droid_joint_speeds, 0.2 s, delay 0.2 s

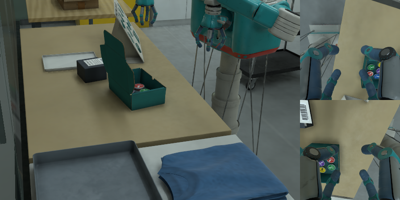R joints 105 66 -85 120 -70 81 117, 380 -199 1073, 1 1 -100, -70 71 0, 58, tips 0 -36 123, 36 0 123, 0 36 123, -36 0 123. L joints 76 71 -47 125 -75 104 118, 355 259 1091, 2 1 -100, 71 70 2, 56, tips 0 35 123, 35 0 123, 0 -35 123, -35 0 123. Torso joints 458. Base. Camera 1352 1463 1629, -47 -76 -45, -86 51 2

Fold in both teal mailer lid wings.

[0.02, 0.00, 0.02, 0.03, 0.01, 0.00, 0.04, 0.54, 0.000, 0.000, 0.000, 0.000, 0.000, 0.000, 0.000, 0.000, 0.000, 0.000, 0.000, 0.000, 0.00, 0.04, 0.03, 0.07, 0.04, 0.00, 0.04, 0.56, 0.000, 0.000, 0.000, 0.000, 0.000, 0.000, 0.000, 0.000, 0.000, 0.000, 0.000, 0.000, 0.000, 0.001, 0.001, -0.02]
